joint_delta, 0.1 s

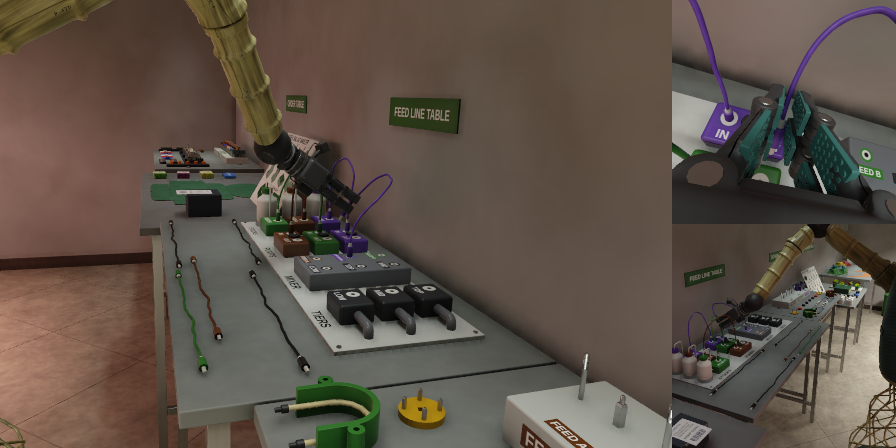R joints 126 12 22 97 47 39 -51, 965 -183 138, 80 -19 -57, -23 -97 0, 12. Torso joints 623. Camera 214 -1279 378, 54 82 -22, 84 -54 4

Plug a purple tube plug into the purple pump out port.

R455519512469378527553498
